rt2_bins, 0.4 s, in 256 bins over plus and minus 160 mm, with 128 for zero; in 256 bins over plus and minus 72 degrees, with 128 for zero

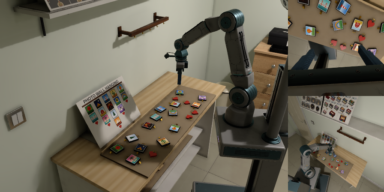R 394 -256 293, 0 0 -100, 0 -100 0, 110. Base. Camera 388 1290 1061, 13 -85 -50, -99 -14 -1

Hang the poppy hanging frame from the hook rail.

0 142 144 127 128 128 125 88 128 128 128
